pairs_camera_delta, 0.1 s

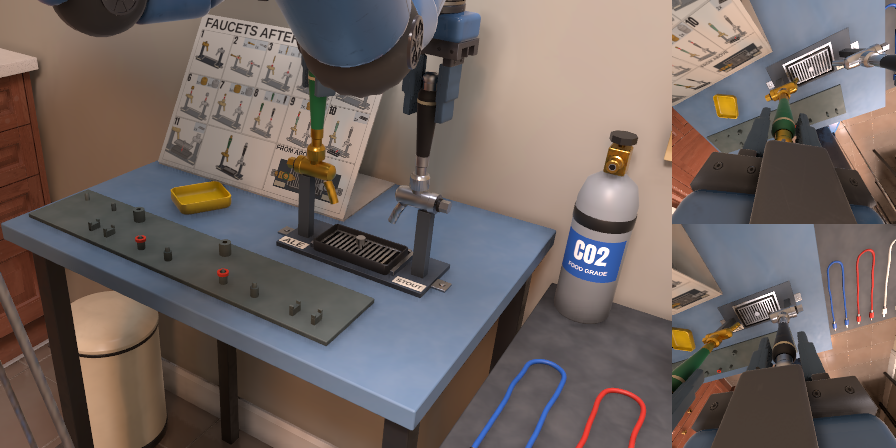R 119 -150 876, -4 89 46, 76 33 -57, 38. L -24 -199 955, -4 89 46, 39 44 -81, 38. Base. Camera 1360, 4 -89 -46

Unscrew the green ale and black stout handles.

R: position x=+0 y=+0 z=+0 rotation rx=-1.3 ry=+25.7 rz=+13.3 | L: position x=+0 y=+0 z=+1 rotation rx=-1.3 ry=+25.7 rz=+13.3 | base forward=+0 left=+0 turn_left=+0.0
